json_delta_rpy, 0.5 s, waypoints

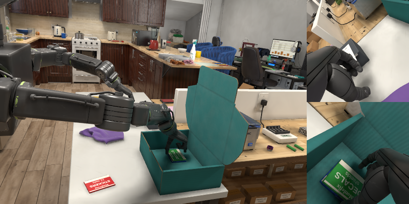R 673 18 812, 1 0 -100, 100 4 1, 48, tips 12 -2 103, 12 80 105, 5 37 62, -8 34 56, -18 33 50. L 502 301 913, 2 0 -100, -100 1 -2, 30, tips 13 -18 104, 18 -61 106, 4 -61 105, -11 -61 102, -23 -63 91. Base. Camera 290 -763 1302, 30 90 -31, 95 -29 9

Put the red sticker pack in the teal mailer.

{"right": {"position": {"x": -15.3, "y": -4.2, "z": 75.8}, "rotation": {"roll": 0.0, "pitch": 0.5, "yaw": 8.8}, "thumb": {"thumb_x": 0.1, "thumb_y": -0.2, "thumb_z": -0.3}, "index": {"index_x": 0.1, "index_y": 0.0, "index_z": 0.0}, "middle": {"middle_x": 0.0, "middle_y": 0.0, "middle_z": -0.2}, "ring": {"ring_x": 0.0, "ring_y": 0.0, "ring_z": 0.1}, "little": {"little_x": 0.5, "little_y": 0.1, "little_z": -0.4}}, "left": {"position": {"x": -0.2, "y": -0.1, "z": 0.1}, "thumb": {"thumb_x": -0.1, "thumb_y": -0.5, "thumb_z": -0.5}, "index": {"index_x": 0.0, "index_y": 0.5, "index_z": -0.5}, "middle": {"middle_x": 0.0, "middle_y": -0.2, "middle_z": 0.0}, "ring": {"ring_x": 0.0, "ring_y": -0.1, "ring_z": 0.0}, "little": {"little_x": 0.0, "little_y": -0.5, "little_z": 0.0}}}
